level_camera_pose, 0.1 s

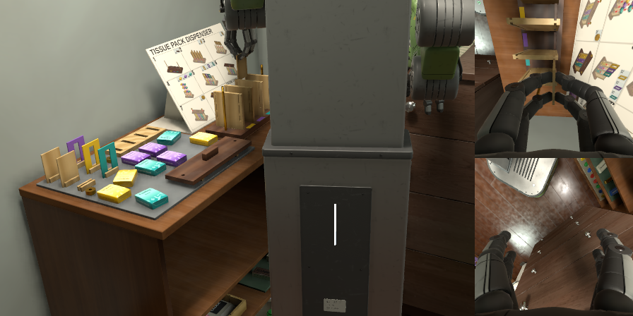R 452 524 1477, 0 100 0, -32 0 95, 126, tips 18 -74 147, 18 74 147, -18 74 147, -18 -74 147. L -18 458 1849, 1 100 0, -86 0 50, 0, tips 18 7 146, 18 -7 146, -18 -7 146, -18 7 146. Base. Camera 672, -3 41 91, 100 7 0
R613631619500600500468500595126t500500500i500500500m500500500r500500500 L496615712501600500414500550000t500500500i500500500m500500500r500500500 B500500500

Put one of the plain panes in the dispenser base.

L496616712t500481490i500526485m500527484r500473484
